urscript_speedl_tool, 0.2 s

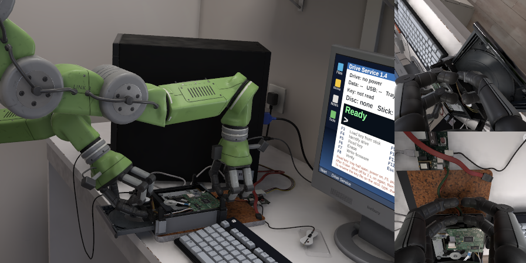R 113 517 1133, 1 100 1, 44 0 -90, 2, tips 18 -9 130, 18 9 130, -18 12 132, -18 -13 132. L -83 516 1027, 65 74 -16, -67 66 34, 0, tips 0 0 147, 18 -11 108, -18 -11 108, -18 11 108. Camera 1304, 2 30 95, 100 -7 0

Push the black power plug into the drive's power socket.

speedl(in_tool([-0.011, -0.001, 0.002, 0.00, 0.02, 0.00]), a=5) # right
rq_move(249) # right
set_thumb([0.000, 0.000, 0.000]) # right
set_index([0.000, 0.000, 0.000]) # right
set_middle([0.000, -0.005, -0.003]) # right
set_ring([0.000, 0.005, -0.003]) # right
speedl(in_tool([0.000, 0.000, 0.000, 0.00, 0.00, 0.00]), a=5) # left
rq_move(255) # left
set_thumb([-0.005, -0.005, -0.005]) # left
set_index([0.000, 0.000, 0.000]) # left
set_middle([0.000, 0.000, 0.000]) # left
set_ring([0.000, 0.000, 0.000]) # left
